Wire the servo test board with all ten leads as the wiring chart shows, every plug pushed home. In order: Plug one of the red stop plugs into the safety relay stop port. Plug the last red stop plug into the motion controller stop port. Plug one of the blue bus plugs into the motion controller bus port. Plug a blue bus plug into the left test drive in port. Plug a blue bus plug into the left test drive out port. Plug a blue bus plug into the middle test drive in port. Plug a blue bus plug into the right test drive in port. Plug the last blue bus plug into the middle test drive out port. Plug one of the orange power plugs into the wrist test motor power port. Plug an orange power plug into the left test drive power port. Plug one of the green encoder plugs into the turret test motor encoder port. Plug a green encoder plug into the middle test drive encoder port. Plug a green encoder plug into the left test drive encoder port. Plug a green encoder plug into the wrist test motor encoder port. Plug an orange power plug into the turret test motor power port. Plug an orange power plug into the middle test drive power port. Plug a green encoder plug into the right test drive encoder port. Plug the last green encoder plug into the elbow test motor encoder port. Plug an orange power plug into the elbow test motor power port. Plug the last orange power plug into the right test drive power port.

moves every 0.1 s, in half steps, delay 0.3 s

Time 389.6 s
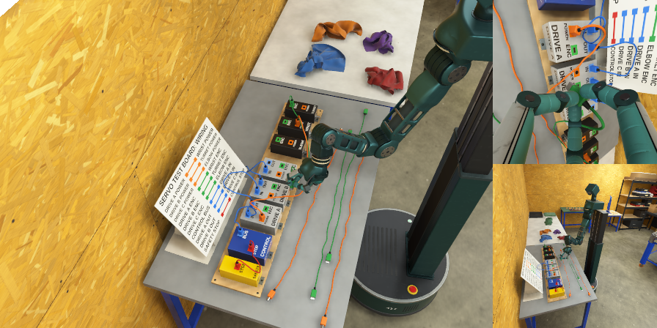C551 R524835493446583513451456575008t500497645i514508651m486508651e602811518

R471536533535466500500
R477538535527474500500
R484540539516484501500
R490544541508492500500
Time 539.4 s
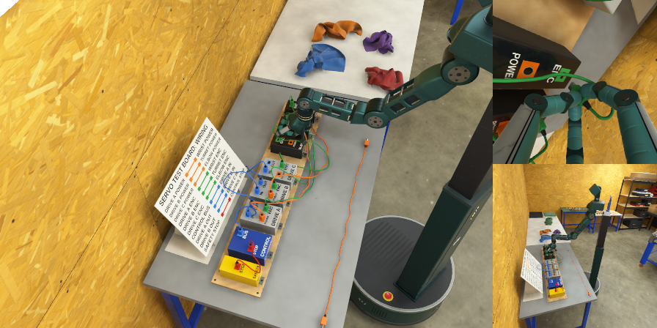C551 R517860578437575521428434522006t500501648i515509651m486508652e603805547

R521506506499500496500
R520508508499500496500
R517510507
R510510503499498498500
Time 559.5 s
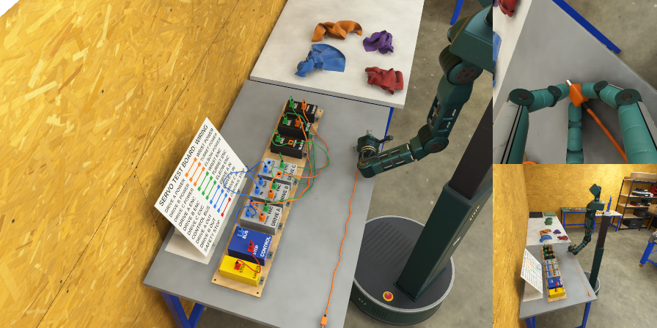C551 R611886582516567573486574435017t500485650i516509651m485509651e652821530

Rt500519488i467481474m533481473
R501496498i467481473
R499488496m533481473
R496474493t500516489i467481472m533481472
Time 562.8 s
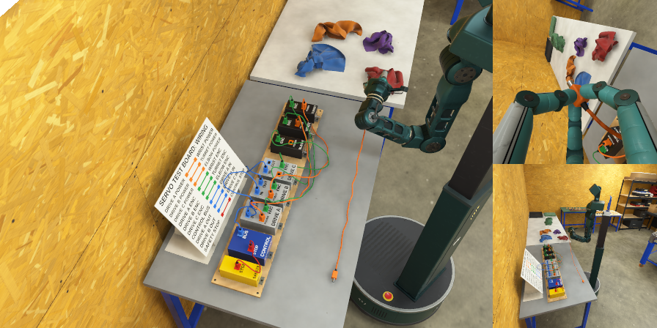C551 R610801588526539588465589471009t500494647i514508650m486508650e650821530

R436554464450474520500t500510494i462484468m537485468
R435554468449474522500i462484468m538485468
R431552473449476522500i462484468m538485469
R429550478449478522500t500509495i462484468m538485469
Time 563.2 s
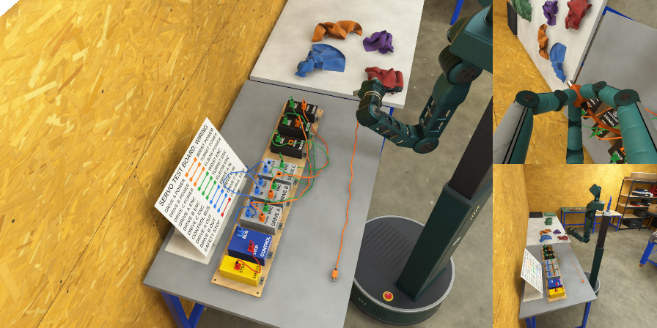C551 R598810580505566575461571441009t500494647i514508650m486508650e643821530

R425548485449480522500i462484467m538485468
R423544493449484522500i462484467m538485468
R421542497449488522500i462484467m538485468
R420542501448490520500i461484467m538485468
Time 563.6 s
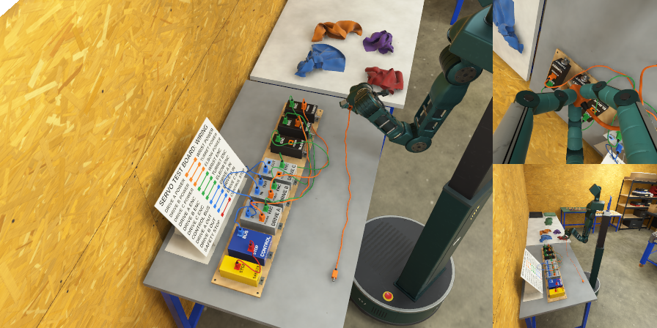C551 R582822574483588545465537414009t500494647i514508650m487508650e637820530

R420542503447494517500i461484467m538485468
R420540503443500514500t500508495i462484467m538485467
R422540503442504512500i462485467m538485467
R425540504441506507500t500508496i462485467m538485467
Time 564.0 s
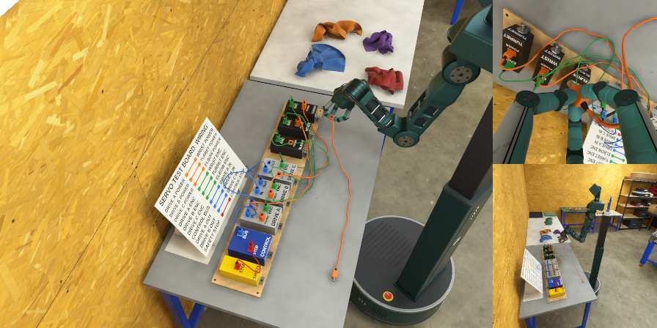C551 R565831572468594508470498405009t500494647i514508650m487508650e629818536

R430540504443508503500i462485468m538486468
R438538506452510500500i462485468m538486468
R445540510461508497500i462485467m538486468
R452544515475506499500t500507496i461485467m538486468
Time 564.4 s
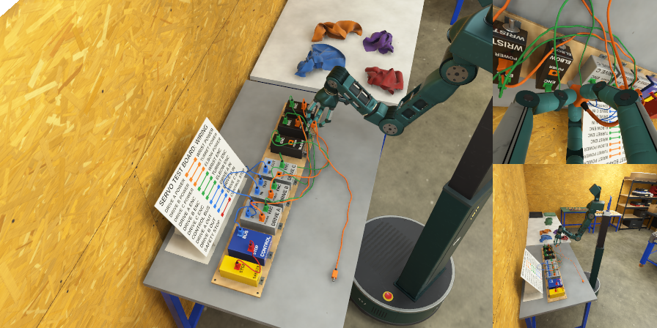C551 R548839571462587470469457415010t500493647i514508650m487508650e618813546

R457546518487504500500i462485467m538486468
R463546518i462485467m538486468
R468542517i462486468m538486468
R475538513t500507497i462486468m538486468
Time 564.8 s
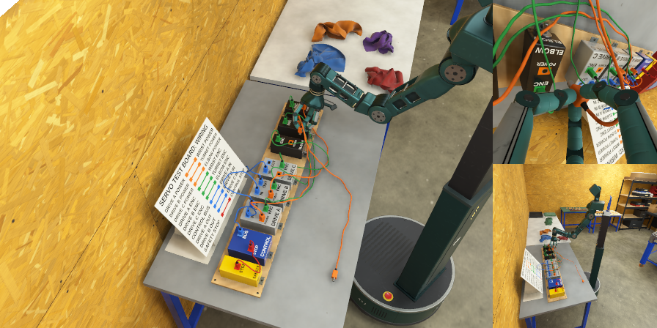C551 R537848572461578451465438430010t500493647i514508650m487508650e609807555

R480532511i461485467m538486468
R487522509t500519487i467481473m533481473
R494512506
Ri466481473
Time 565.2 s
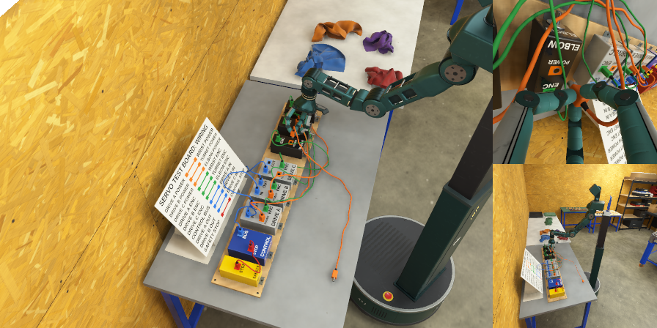C551 R530856575461577450464437431010t500493648i514508650m487508650e604802558

R500502500
hold
R500500500
hold
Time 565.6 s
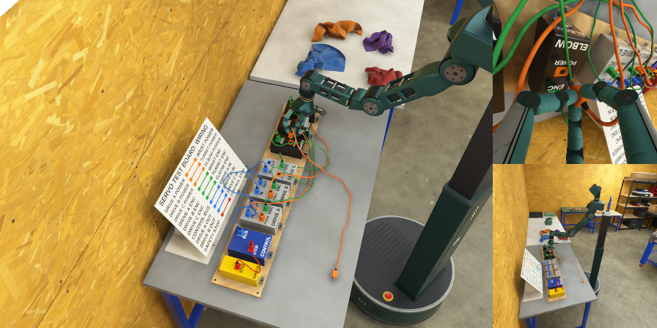C551 R529859576461577450464437431009t500495647i514508651m486508650e602800559

hold
R499504502501500496500
R501508504504498495500
R501512504504498495500
R501516502504498495500
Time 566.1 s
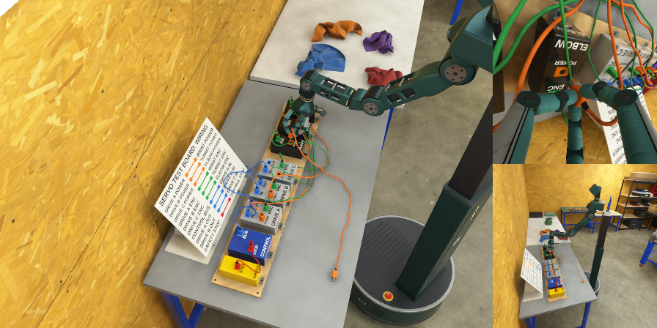C551 R529859576461577451464438431009t500495647i514508651m486508650e602800559

R500516500
R500512500
R500510500
R500508500
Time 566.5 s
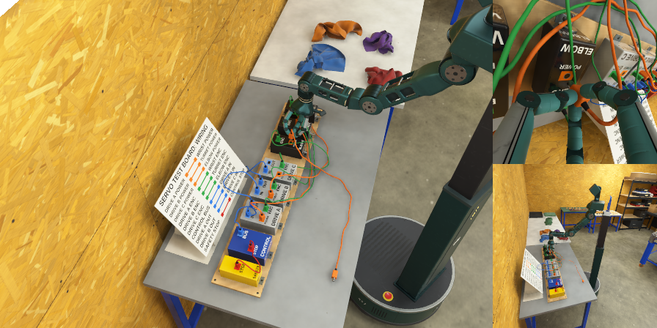C551 R529861577464580452463441429009t500495647i514508651m486508650e600799559

R501504498
R502502492
R502500486
R503500482
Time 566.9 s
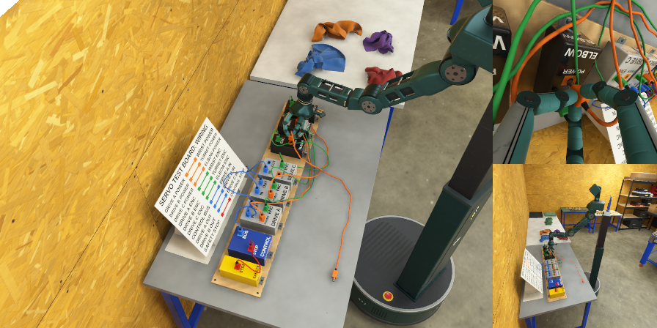C551 R529864577464580452463441428009t500495647i514508651m486508650e600798559

R504500480
R504500480
R504500480
R505500483
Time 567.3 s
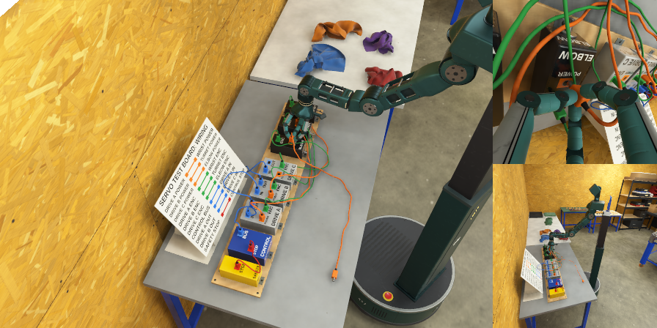C551 R529864575464581453463441428009t500495647i514508651m486508650e601800558

R504500489
R502500494
R499498502
R497496510
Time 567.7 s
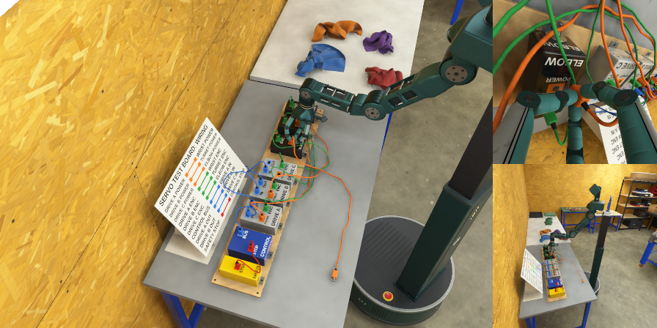C551 R530864571464581453463441428009t500495647i514508651m486508650e603802555

R497494518
R497492524
R495486524
R496480520
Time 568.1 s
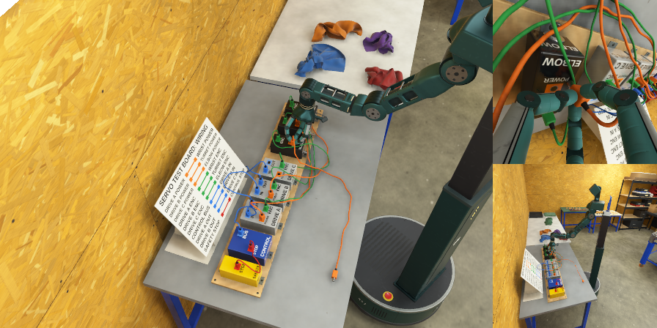C551 R530864571464580452463441428009t500495647i514508651m486508650e603802555

R498480514
R497482510
R498490506
hold
